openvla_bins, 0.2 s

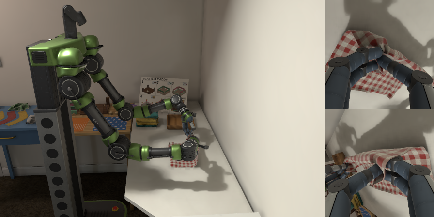R 188 238 1555, 21 39 89, -21 91 -35, 0, tips 0 -3 141, 12 5 144, -12 5 144. L 180 169 1747, 21 97 10, 56 -3 -83, 0, tips 0 5 141, 12 -5 143, -12 -8 144. Base. Camera 914, 0 -92 -38

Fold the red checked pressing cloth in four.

122 130 127 126 128 128 0 128 128 128 128 128 128 128 128 128 122 128 128 128 130 129 0 128 128 128 128 128 128 128 128 128 128 128 128
